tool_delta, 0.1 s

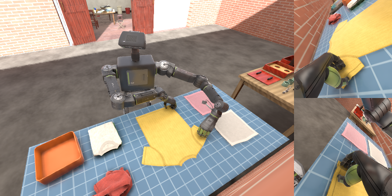R 182 811 772, -1 100 0, 94 1 35, 31, tips 15 24 124, 21 70 125, 4 70 125, -12 70 122, -27 73 109. L 386 811 534, 0 100 0, 76 0 65, 33, tips 15 -23 124, 21 -71 125, 4 -71 125, -12 -70 122, -28 -72 109. Base. Camera 1607, 0 68 74, 100 0 0

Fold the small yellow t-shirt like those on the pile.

R499497503500500500494t500503500i500496500m500496500r500495500l500495500 L501498504499500500493t500496500i500504500m500504500r500505500l500505500 B500500500
